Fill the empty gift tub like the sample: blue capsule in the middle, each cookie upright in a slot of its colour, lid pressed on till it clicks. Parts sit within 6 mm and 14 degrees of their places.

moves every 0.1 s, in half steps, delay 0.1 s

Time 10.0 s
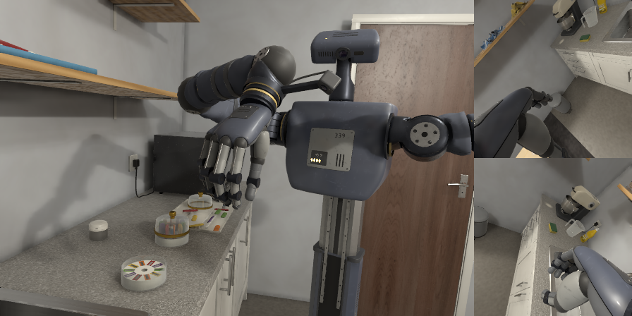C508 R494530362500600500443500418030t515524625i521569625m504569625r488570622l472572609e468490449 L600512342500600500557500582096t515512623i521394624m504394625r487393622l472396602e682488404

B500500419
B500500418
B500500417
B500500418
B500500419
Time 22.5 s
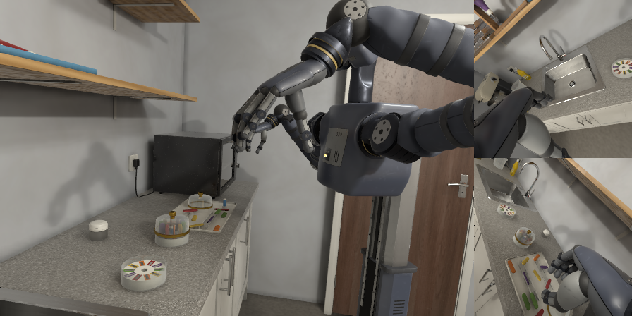C508 R516538587482598494413481455030t515524625i521569625m504569625r488570622l472572609e598550619 L511512375500600500599500517096t515512623i521394624m504394625r487393622l472396602e609489360

R534514521502508488500e542482492
R532512520502508488500e540482492
R530510516502506488500e536480494
R528508515503506490500e532480494
R525506514503506492500e529482492
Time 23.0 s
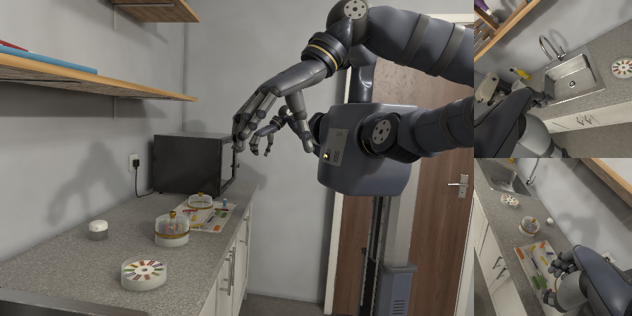C508 R525541592492600497408491461030t515524625i521569625m504569625r488570622l472572609e609545617 L511512375500600500599500517096t515512623i521394624m504394625r487393622l472396602e609489360

R522504513503504492500e526482494
R521502509501504493500e522484495
R518502508501504493500e520486496
R514502507502504495500e516488496
R511502506e513490495
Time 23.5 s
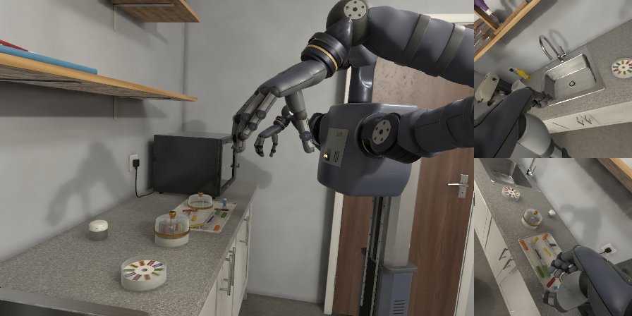C508 R531542595498600499406498465030t515524625i521569625m504569625r488570622l472572609e616541615 L511512375500600500599500517096t515512623i521394624m504394625r487393622l472396602e609489360

R508502503501502497500e510492498
R505500502
hold
hold
hold
B507500500
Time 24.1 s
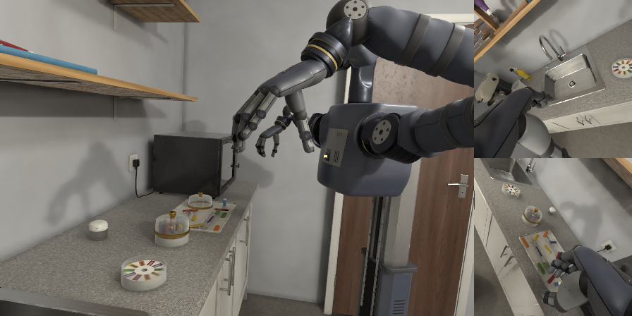C508 R533542596500600500406500466030t515524625i521569625m504569625r488570622l472572609e619539614 L511512375500600500599500517096t515512623i521394624m504394625r487393622l472396602e609489360

B521500500
B536500500
B546500500
B547500500
B539500500
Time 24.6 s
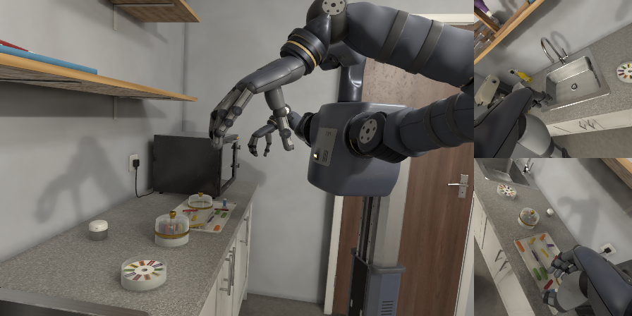C508 R520542594499600500406499466030t515524625i521569625m504569625r488570622l472572609e605539612 L498512373499600500599500517096t515512623i521394624m504394625r487393622l472396602e595489358

B525500500
hold
R521496504
hold
hold
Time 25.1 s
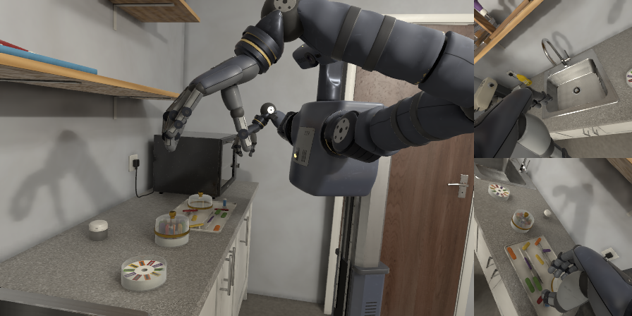C508 R508542592500600500406500466030t515524625i521569625m504569625r488570622l472572609e594539610 L486512371500600500599500517096t515512623i521394624m504394625r487393622l472396602e584489356

hold
hold
hold
R505500502500500500500
hold
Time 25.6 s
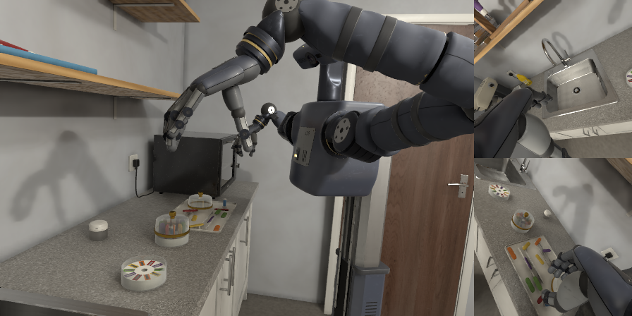C508 R507542591500600500406500466030t515524625i521569625m504569625r488570622l472572609e594539610 L485513371500600500599500517096t515512623i521394624m504394625r487393622l472396602e584489356

R500500500
R493506505
R485524517e490524496
R479544532e477550490
R469564547e465570482
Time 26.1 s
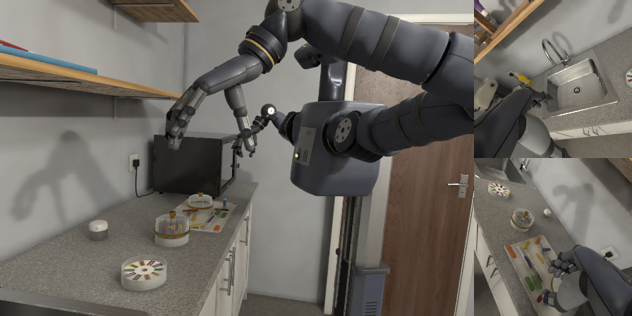C508 R507544593500600500406500466030t515524625i521569625m504569625r488570622l472572609e593541610 L486513371500600500599500517096t515512623i521394624m504394625r487393622l472396602e584489356

R460580557e463570478
R454590564e474548483
R453596566e484526492
R453598566e484516498
R455596565
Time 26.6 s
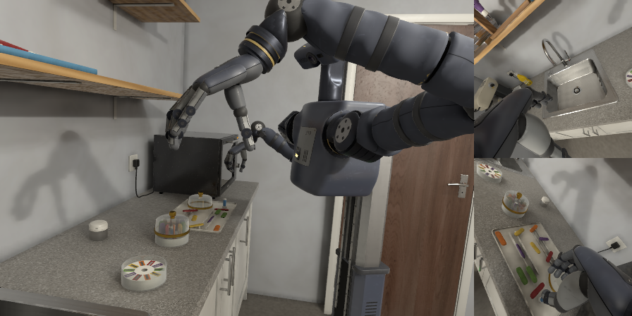C508 R496566608500600499406500466030t515524625i521569625m504569625r488570622l472572609e586555606 L486513371500600500599500517096t515512623i521394624m504394625r487393622l472396602e584489356

R458592562
R463582554
R474566536
R486546523
R494520511
